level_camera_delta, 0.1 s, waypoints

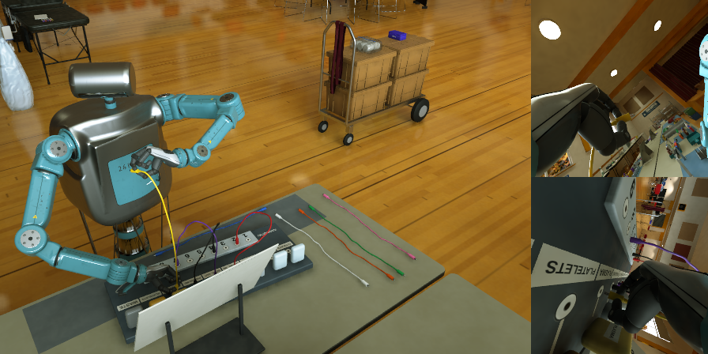R -296 1184 1160, 78 55 -29, 35 0 94, 1, tips 17 34 107, 19 55 108, 6 45 63. L -401 746 1212, -69 44 -58, 34 90 28, 1, tips 18 -35 106, 19 -56 107, 6 -46 62. Base. Camera 1244, 0 53 85, 100 0 0

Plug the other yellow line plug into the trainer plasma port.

R500505499501500499499t502514492i503487491m500499500 L500504500502500500499t502487492i503514490m500500500 B500500500
